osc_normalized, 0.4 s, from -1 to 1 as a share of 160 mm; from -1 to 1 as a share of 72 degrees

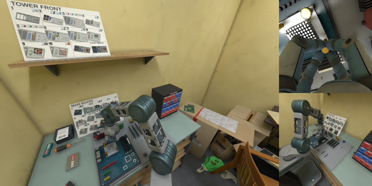R 518 62 83, 0 0 -100, 37 -93 0, 9, tips 0 -15 157, 14 0 157, 0 14 157, -15 0 157. Base. Camera 19 118 739, 76 -44 -48, -50 -87 0

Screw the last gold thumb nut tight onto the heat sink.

[0.000, -0.002, -0.001, 0.000, -0.001, -0.659, 1.00, 0.000, 0.000, 0.000, 0.000, 0.000, 0.000, 0.000, 0.000, 0.000, 0.000, 0.000, 0.000, 0.000, 0.000, 0.000]
